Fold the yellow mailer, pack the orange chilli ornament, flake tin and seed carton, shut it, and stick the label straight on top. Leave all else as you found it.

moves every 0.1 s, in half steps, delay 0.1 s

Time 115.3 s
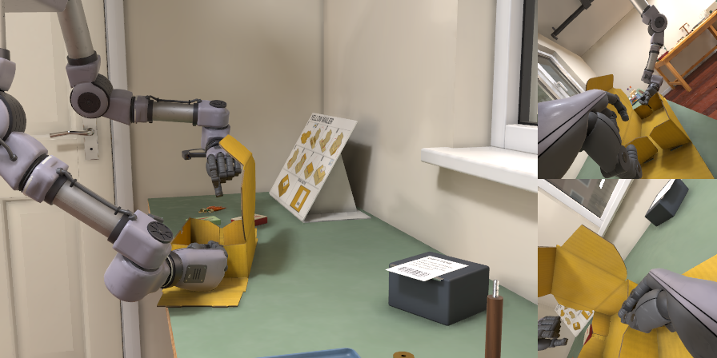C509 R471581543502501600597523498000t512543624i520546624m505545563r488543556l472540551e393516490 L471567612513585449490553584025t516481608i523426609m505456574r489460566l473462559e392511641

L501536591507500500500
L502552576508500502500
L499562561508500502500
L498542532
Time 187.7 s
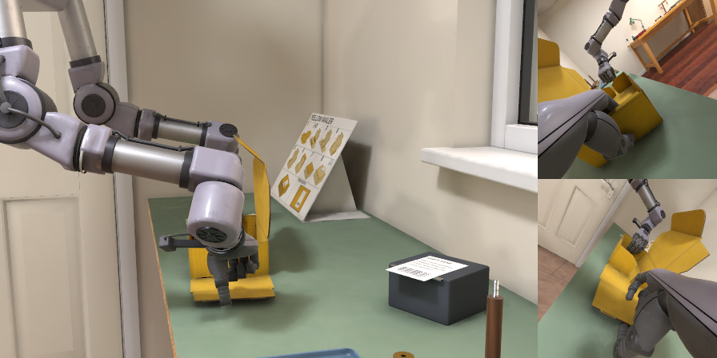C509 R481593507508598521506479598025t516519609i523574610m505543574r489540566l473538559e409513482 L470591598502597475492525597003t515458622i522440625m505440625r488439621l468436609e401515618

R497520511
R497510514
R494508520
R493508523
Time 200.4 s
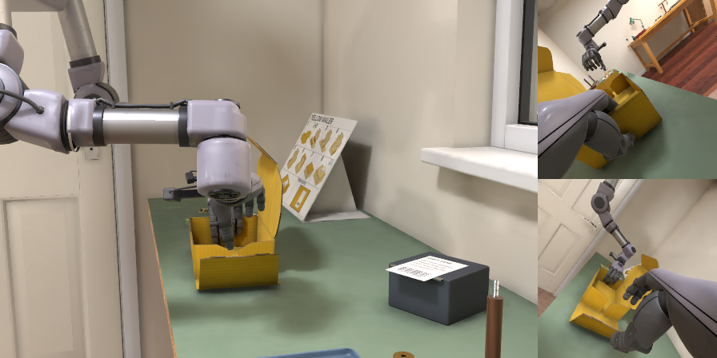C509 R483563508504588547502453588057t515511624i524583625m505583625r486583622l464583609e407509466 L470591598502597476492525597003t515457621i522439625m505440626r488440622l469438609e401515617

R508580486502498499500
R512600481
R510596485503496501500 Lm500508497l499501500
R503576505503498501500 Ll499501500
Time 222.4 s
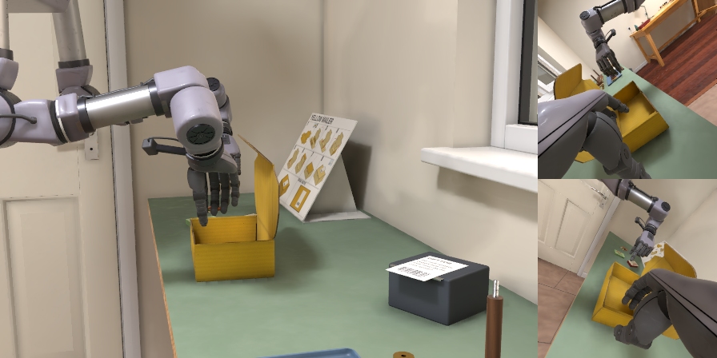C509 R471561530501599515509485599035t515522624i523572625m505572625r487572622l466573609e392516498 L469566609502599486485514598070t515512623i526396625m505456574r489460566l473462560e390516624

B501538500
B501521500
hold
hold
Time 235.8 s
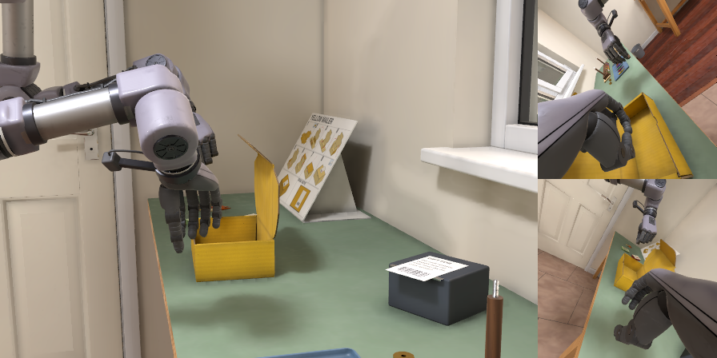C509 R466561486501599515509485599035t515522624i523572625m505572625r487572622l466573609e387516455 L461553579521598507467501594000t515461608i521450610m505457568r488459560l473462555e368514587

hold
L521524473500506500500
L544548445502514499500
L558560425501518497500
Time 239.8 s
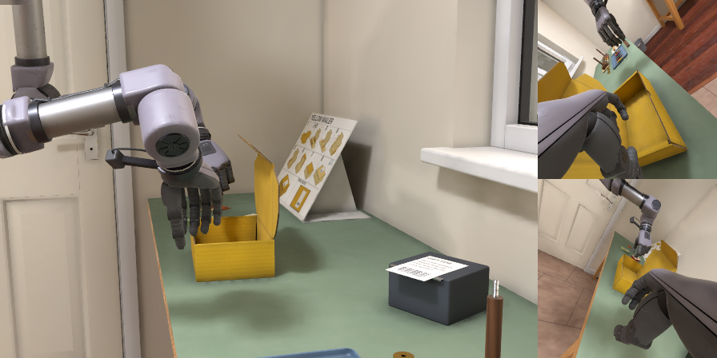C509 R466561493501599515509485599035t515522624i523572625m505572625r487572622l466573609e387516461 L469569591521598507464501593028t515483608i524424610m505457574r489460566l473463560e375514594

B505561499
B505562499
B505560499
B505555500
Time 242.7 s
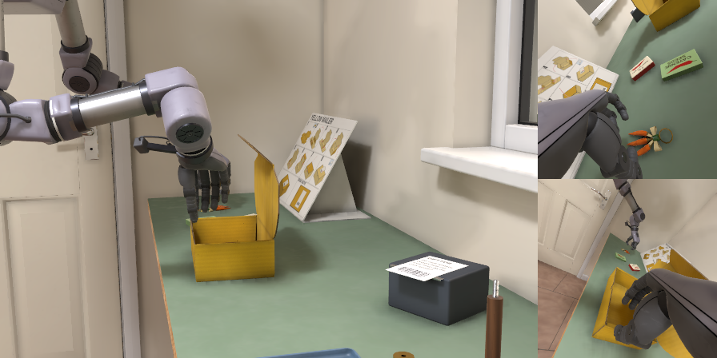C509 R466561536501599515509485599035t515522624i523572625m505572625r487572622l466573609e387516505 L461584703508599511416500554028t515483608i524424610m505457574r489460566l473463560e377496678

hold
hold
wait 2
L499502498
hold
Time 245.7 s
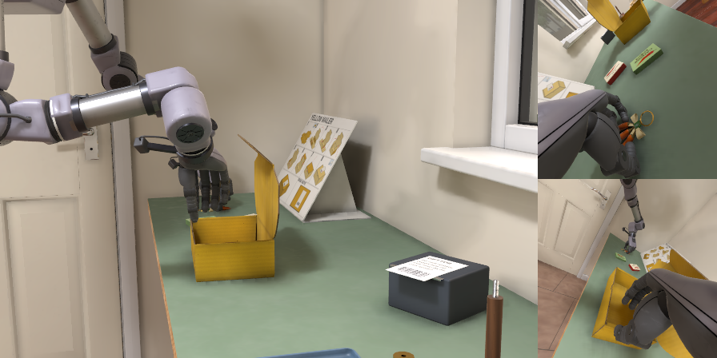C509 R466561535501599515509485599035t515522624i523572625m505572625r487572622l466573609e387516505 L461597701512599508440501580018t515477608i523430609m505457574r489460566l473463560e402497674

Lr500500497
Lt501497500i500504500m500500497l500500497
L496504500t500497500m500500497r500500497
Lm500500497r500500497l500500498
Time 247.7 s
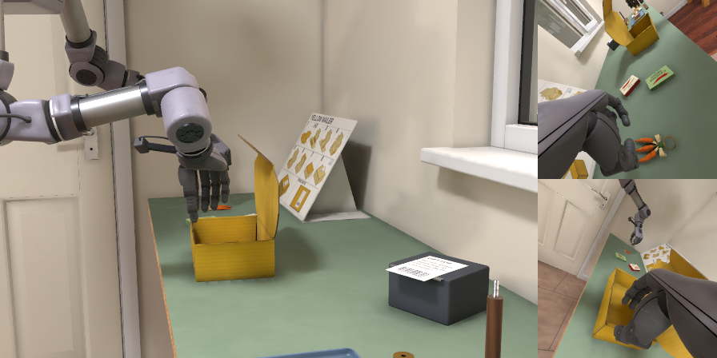C509 R466561536501599515509485599035t515522624i523572625m505572625r487572622l466573609e387516505 L460573702511599509440499580009t516471608i522437610m505457574r489460566l473463559e379491684

Li500505500
Lt500498500i500505500
Lt500498500i500505500
L500500500t499497500i499505500
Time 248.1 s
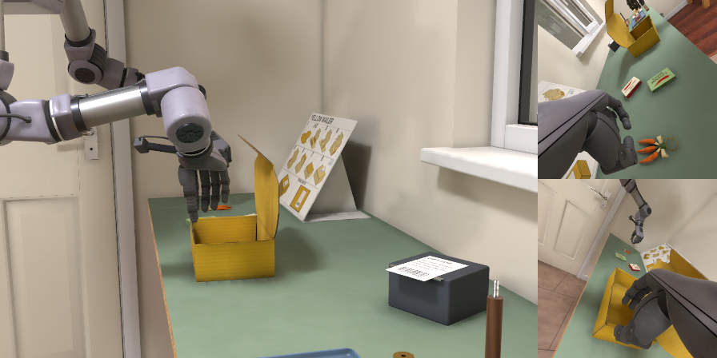C509 R466561535501599515509485599035t515522624i523572625m505572625r487572622l466573609e387516505 L460573702511599508440500580003t516467609i522443610m505457574r489460566l473463560e378490685

Lt499496500i499505500
Lt500496500i500505500
R496500498 Lt500496500
R476496487 Lt500496500
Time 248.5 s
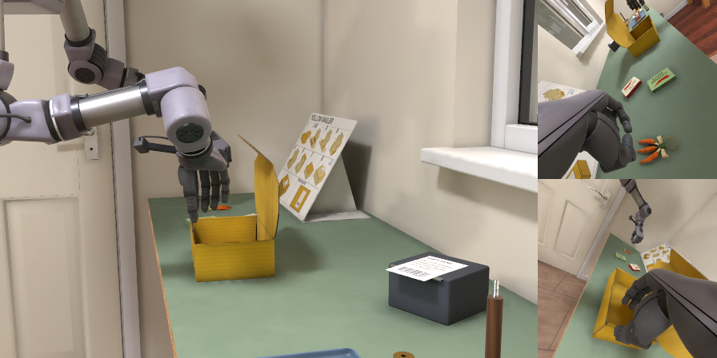C509 R466561535501599515509485599035t515522624i523572625m505572625r487572622l466573609e387516505 L460573701511599508440500580000t515463609i521449610m505457574r489460566l473463560e378490685

R452492475 Lt500496500
R456494477 Lt500495500
Lt501499499i500502499
Lt501498498i500503498m500500498r500500498l500499498
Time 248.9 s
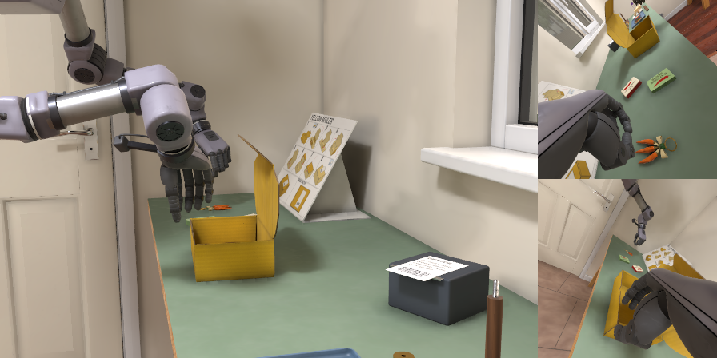C509 R458560532501599514509485599035t515522624i523572625m505572625r487572622l466573609e380514500 L460573701511599508440500580000t515460609i521449610m505457574r489460566l473463560e378490685

Lt501498498m500500497r500500497l500500497
Li500503498m500500497r500500497
Lm500500497r500500497l500500498 B506506500
R500500500 Lm500500497l500499498 B517515500
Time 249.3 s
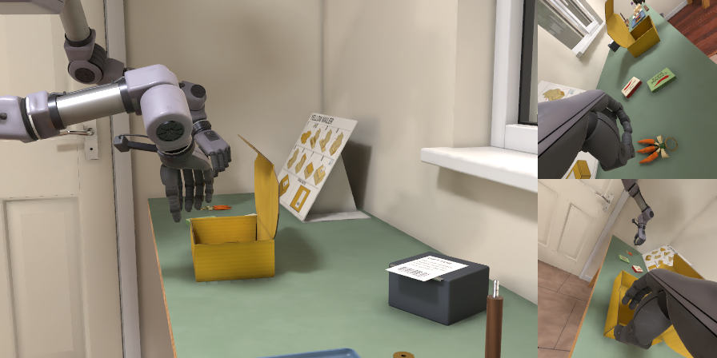C509 R459560532501599515509485599035t515522624i523572625m505572625r487572622l466573609e379514499 L460573702511599508440500580000t515460608i521450609m505457571r489460563l473463557e378490685

Lr500499498 B528524500
Lm500500498 B531527500
Lr500499499 B525522500
B513512500
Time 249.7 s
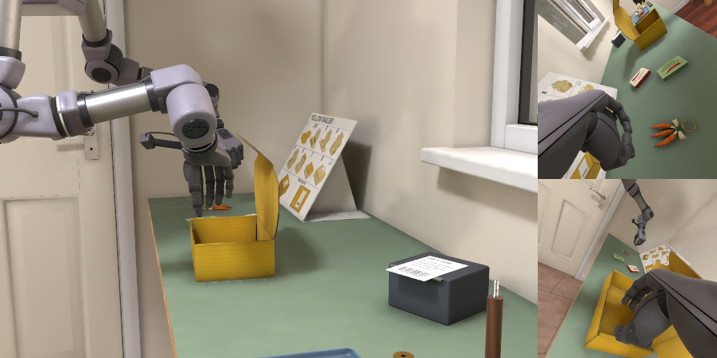C509 R469560542501599515509485599035t515522624i523572625m505572625r487572622l466573609e388514508 L470572712511599509440500580000t515460608i521450609m505456569r489459561l473462555e386490694

hold
hold
hold
Lt500498499i500502499
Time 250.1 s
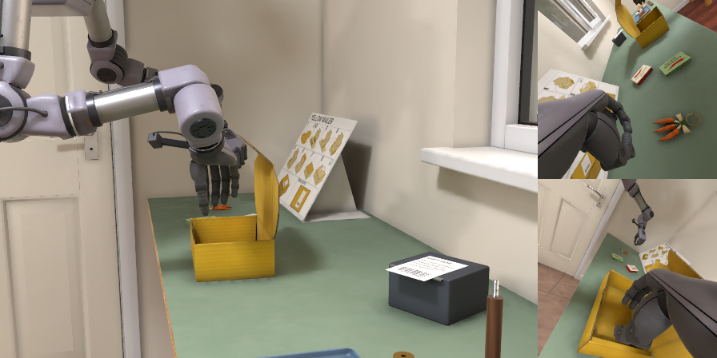C509 R470560544501599515509485599035t515522624i523572625m505572625r487572622l466573609e391514511 L471573713511599508440500580000t515460608i521450609m505456568r488459561l473462555e390490698

hold
hold
L492542475500522500500t500500499i500500499
L485578453500540500500t500510503i501489502m500500502r500501502l500500501
L490568452500532500500t500521504i502476504m500500505r500501504l500501503
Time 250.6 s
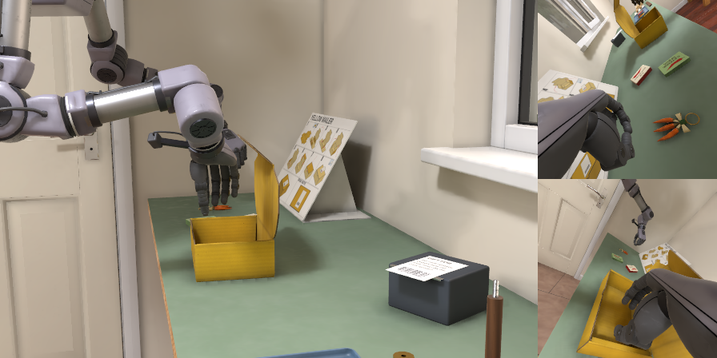C509 R470560544501599515509485599035t515522624i523572625m505572625r487572622l466573609e391514511 L471575713511599508444499583000t515461608i521450609m505456568r488459561l473462555e391491696

L498524480500512500500t500525503i502472503m500500506r500501505l500501504
hold
hold
L486524492500502500500
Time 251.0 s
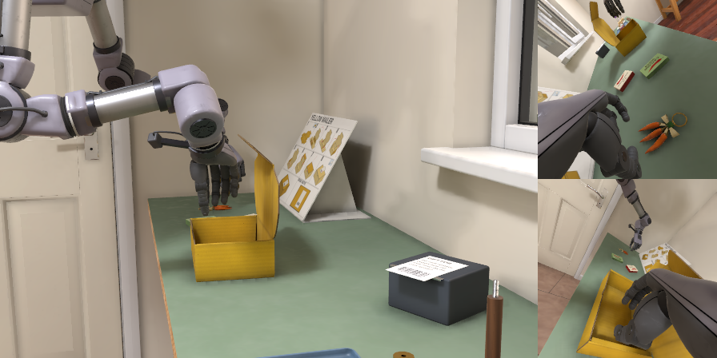C509 R470560544501599515509485599035t515522624i523572625m505572625r487572622l466573609e391514511 L469584707513599506457500590029t515484612i524423613m505457574r489460566l473463559e396497690

L472546489
L472550489500502500500
L487542494
L497536499
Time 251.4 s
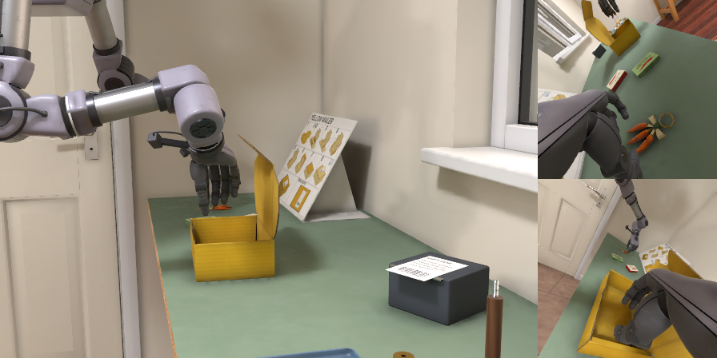C509 R470560544501599515509485599035t515522624i523572625m505572625r487572622l466573609e391514511 L465591705513599506458500591033t515487611i524420613m505457574r489460566l473463559e397499687

L500530500
L500520500
hold
Lt500497497i499504498
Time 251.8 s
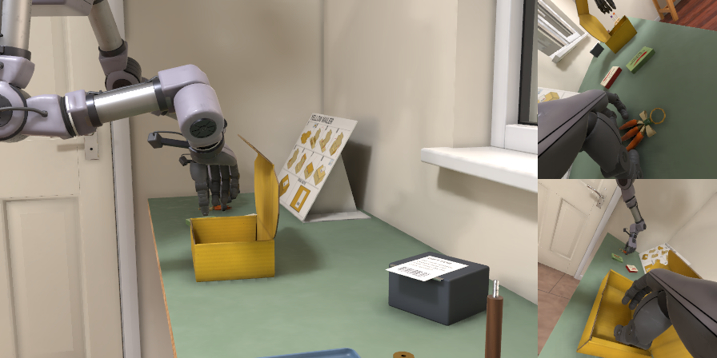C509 R470560544501599515509485599035t515522624i523572625m505572625r487572622l466573609e391514511 L465596705513599505458501591033t515487611i524420612m505457574r489460566l473462559e402500685

Lt500495497i499506498
L498506501
Lt500496499i499505500
Lt500495500i499505500
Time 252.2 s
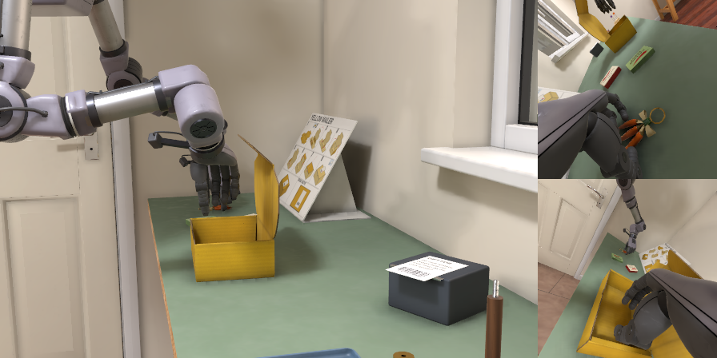C509 R470560544501599515509485599035t515522624i523572625m505572625r487572622l466573609e391514511 L465597704513599505458501591027t515483608i523425609m505457574r489460566l473462559e403500685

Lt500495500
Lt500498500i500500501
Lt501498500i500502500m500500499r500500499l500500499
Lt501497499i500504499m500500497r500500497l500500497
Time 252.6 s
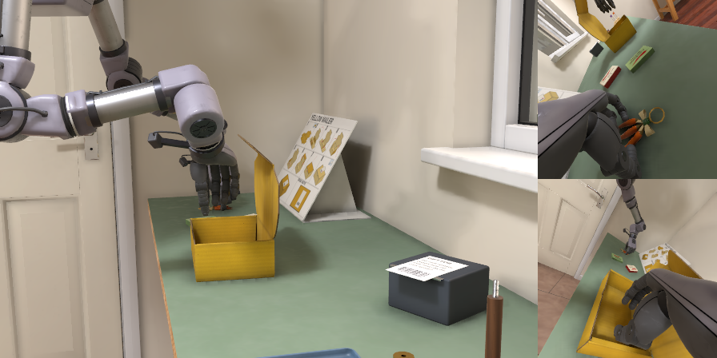C509 R470560544501599515509485599035t515522624i523572625m505572625r487572622l466573609e391514511 L465597705513599506458500591023t515480608i523427609m505457574r489460566l473462559e402500685

hold
Lt501496499i500505499m500500497r500500497
Lm500500497r500500497l500500498
Lm500500497l500500498
Lm500500497r500500497l500500498
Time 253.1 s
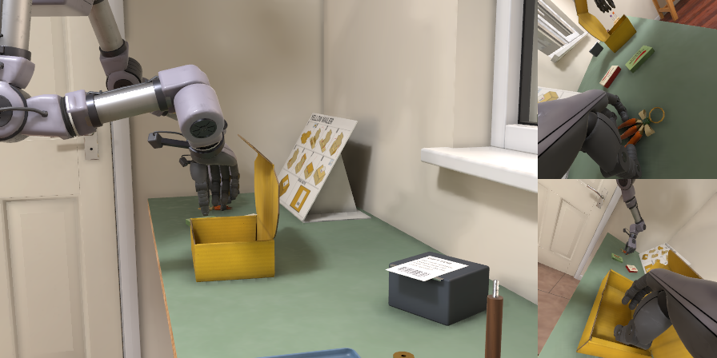C509 R470560544501599515509485599035t515522624i523572625m505572625r487572622l466573609e391514511 L465597705513599506458500591022t515480608i523428609m505456570r489460561l473462556e402500685

hold
Lm500500497r500499498l500499498
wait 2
L500504500m500499498r500499499l500499499
L500506500
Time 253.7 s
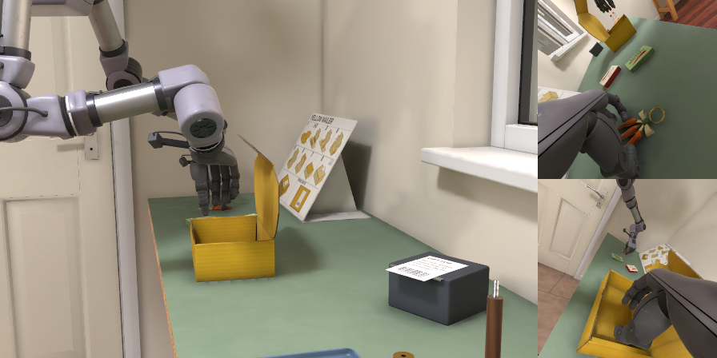C509 R470560544501599515509485599035t515522624i523572625m505572625r487572622l466573609e391514511 L465597705513599506458500591022t515480608i523428609m505456566r488459559l473462553e402500685

L500508500
L498510501
hold
hold
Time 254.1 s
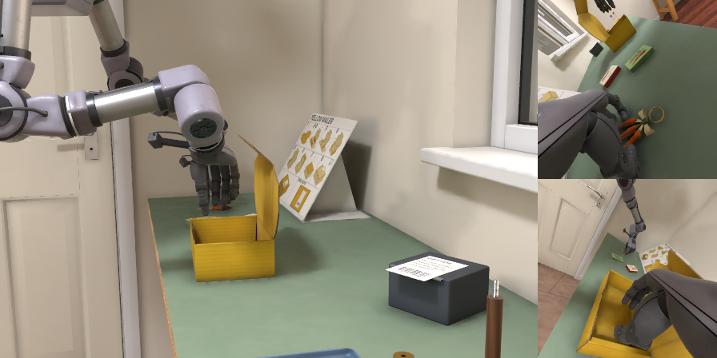C509 R470560544501599515509485599035t515522624i523572625m505572625r487572622l466573609e391514511 L465597705513599505458500591023t515480608i523428608m505455564r488458558l472461552e403500684

L497502499
L497494499
L500486500
L502482499
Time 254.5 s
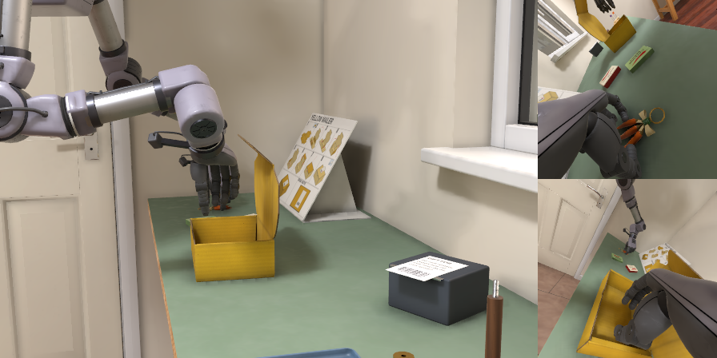C509 R470560544501599515509485599035t515522624i523572625m505572625r487572622l466573609e391514511 L465596705513599506458500591023t515480608i523429609m505455564r488458558l472461552e402500685

L503478501
L500474500
L498460501
L500448500
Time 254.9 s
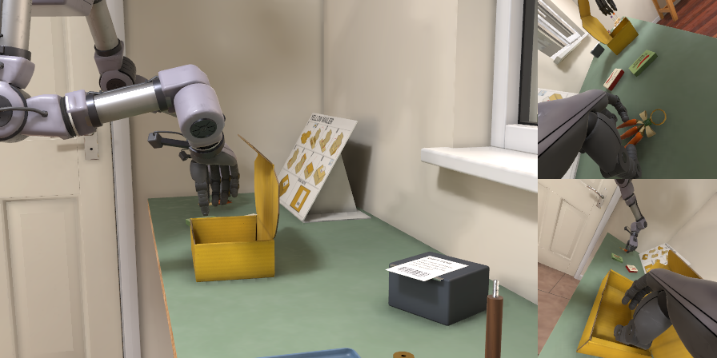C509 R470560544501599515509485599035t515522624i523572625m505572625r487572622l466573609e391514511 L465591705513599506458500591023t515480608i523429609m505455564r488458558l472461552e398499687

L500440500
L500436500
L500434500
L500438500
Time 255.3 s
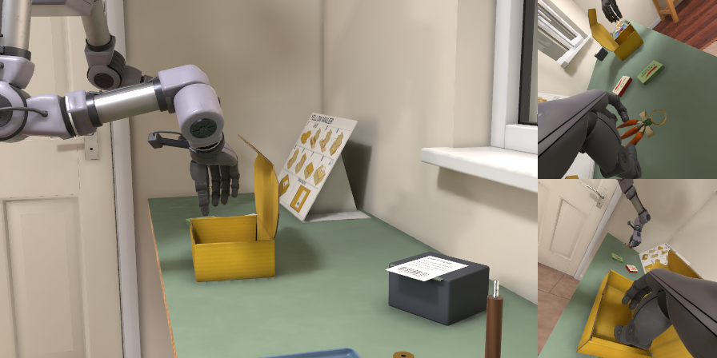C509 R470560544501599515509485599035t515522624i523572625m505572625r487572622l466573609e391514511 L465579705513599506458500591023t515480608i523429609m505455564r488458558l472461552e389494693

L502460499
hold
hold
hold
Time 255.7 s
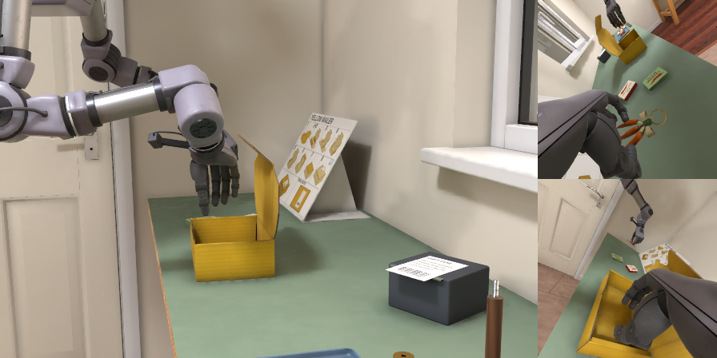C509 R470560544501599515509485599035t515522624i523572625m505572625r487572622l466573609e391514511 L465572705513599506458500591023t515480608i523429609m505455564r488458558l472461552e384489698

hold
hold
L509490457501504497500t500495499i500503499
L520482413501510495500
L525478387502512492500
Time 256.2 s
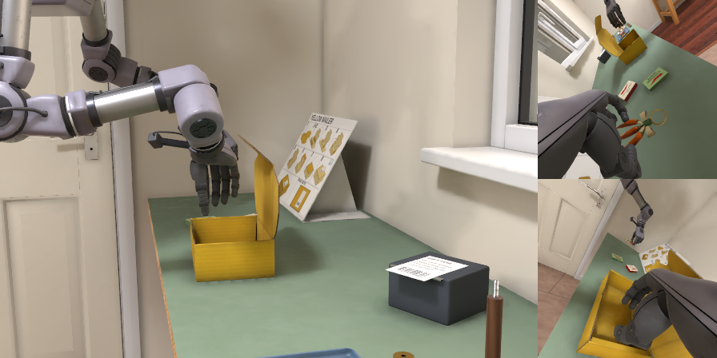C509 R470560544501599515509485599035t515522624i523572625m505572625r487572622l466573609e391514511 L466571702514599506459500591023t515480608i523429609m505455564r488458558l472461552e384489697

L526478388502510492500
L525478394502510492500
L525478391502510492500
L526478388502510492500
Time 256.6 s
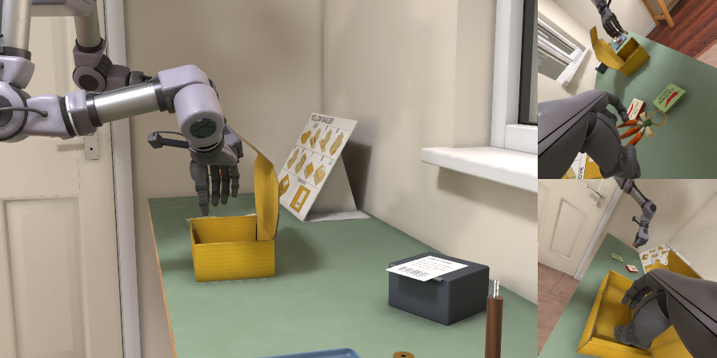C509 R470560544501599515509485599035t515522624i523572625m505572625r487572622l466573609e391514511 L471567679520598506466501594023t515480608i523429609m505455564r488458558l472461552e380497688

L525480398501510495500
L516486437500506496500
L507494477
hold
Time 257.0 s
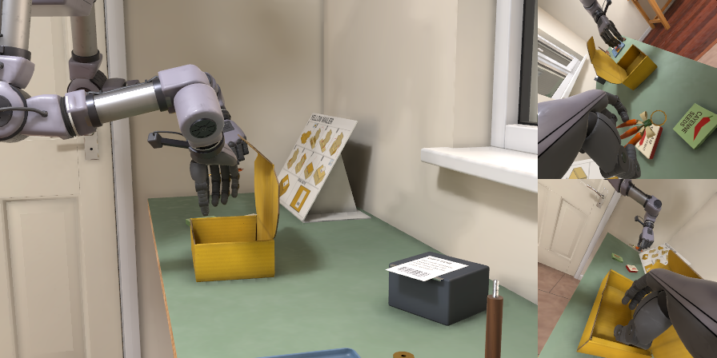C509 R470560543501599514509486599035t515522624i523572625m505572625r487572622l466573609e391514511 L476563659525597506472501596023t515480608i523429609m505455564r488458558l472461552e381507672

hold
B500499500
B498493500
B495482500
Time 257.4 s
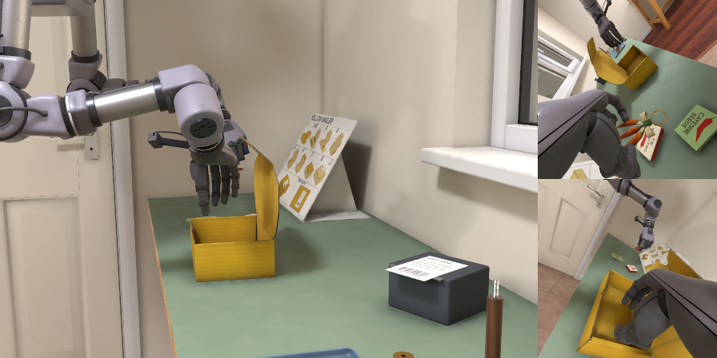C509 R470560544501599515509485599035t515522624i523572625m505572625r487572622l466573609e391514511 L476563659525597506472501596023t515480608i523429609m505455564r488458558l472461552e381507671

B491469500
B489457500
B486447500
B484439500
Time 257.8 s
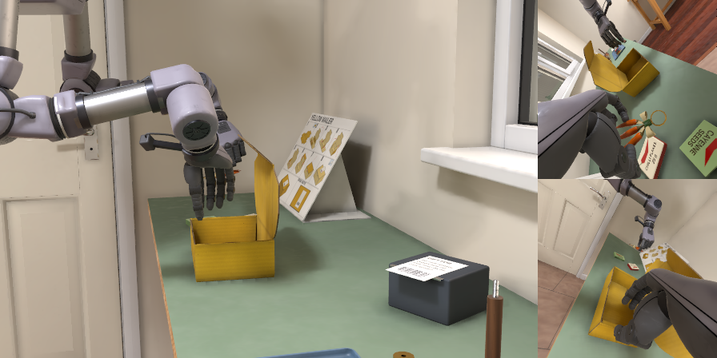C509 R468560533501599515509485599035t515522624i523572625m505572625r487572622l466573609e389514500 L474563648525597506472501596023t515480608i523429609m505455564r488458558l472461552e379507660

B483435499
L499500498503500501500 B483435499
B484438500
B485444500
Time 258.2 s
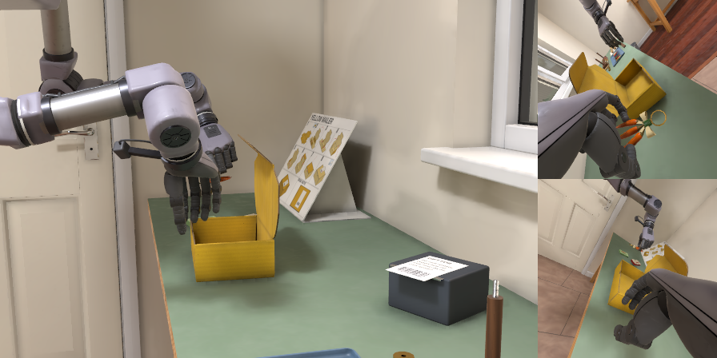C509 R463560506501599515509485599035t515522624i523572625m505572625r487572622l466573609e384514474 L469563622525597506473501596023t515480608i523429609m505455564r488458558l472461552e374507634

B488452500
B491464500
B494475500
B497489500
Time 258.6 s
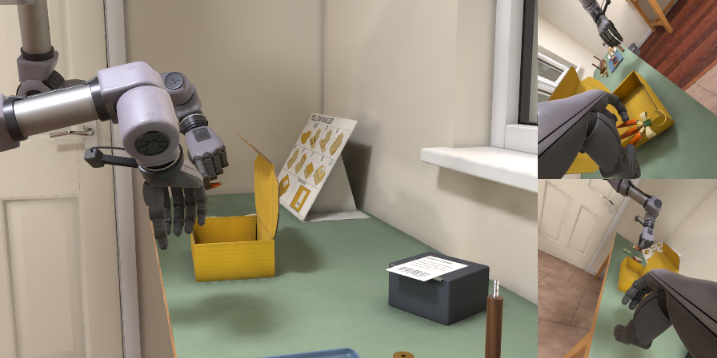C509 R460560485501599515509485599035t515522624i523572625m505572625r487572622l466573609e380514453 L466563601524597507472500596023t515480608i523429609m505455564r488458558l472461552e371508612

hold
hold
hold
hold
